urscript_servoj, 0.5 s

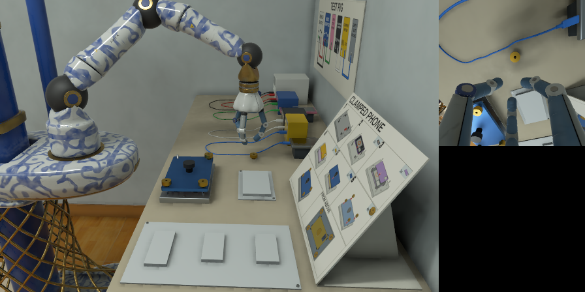R joints -39 46 -47 87 37 63 34, 575 80 91, 0 0 -100, 63 -77 0, 37, tips 0 -26 146, 23 13 146, -23 14 146. Torso joints 486. Base. Camera 532 -991 505, -4 92 -38, 100 4 -1
servoj([-0.6794, 0.8047, -0.8235, 1.5166, 0.6389, 1.1039, 0.5986])
rq_move(189)
set_thumb([0.000, -0.026, 0.146])
set_index([0.023, 0.013, 0.146])
set_middle([-0.023, 0.014, 0.146])
set_torso([0.486])
set_base([0.000, 0.000, 0.0000])

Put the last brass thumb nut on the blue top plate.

servoj([-0.6001, 0.8859, -0.6216, 1.4081, 0.5647, 1.0233, 0.1137])
set_thumb([0.000, -0.027, 0.146])
set_middle([-0.023, 0.013, 0.146])
set_base([0.000, 0.000, 0.0001])
